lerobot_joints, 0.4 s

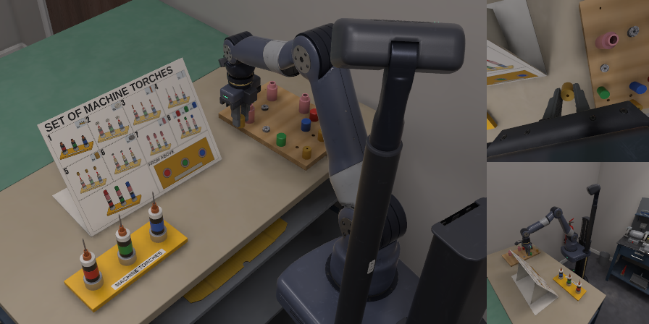R joints 1 40 71 0 68 -17, 579 -7 118, 1 0 -100, 27 -96 1, 24. Torso joints 520. Base. Camera -514 693 1147, 62 -40 -67, -54 -84 0
{"j1.pos": 0.7, "j2.pos": 40.5, "j3.pos": 70.7, "j4.pos": -0.2, "j5.pos": 68.4, "j6.pos": -16.6, "grip.pos": 22, "t1.pos": 519.9, "forward.pos": 0.0, "left.pos": 0.0, "turn_left.pos": 0.0}

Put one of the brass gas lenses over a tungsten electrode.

{"j1.pos": -9.6, "j2.pos": 34.6, "j3.pos": 75.9, "j4.pos": 0.4, "j5.pos": 68.9, "j6.pos": -24.1, "grip.pos": 0, "t1.pos": 519.9, "forward.pos": 0.0, "left.pos": -0.1, "turn_left.pos": 0.0}
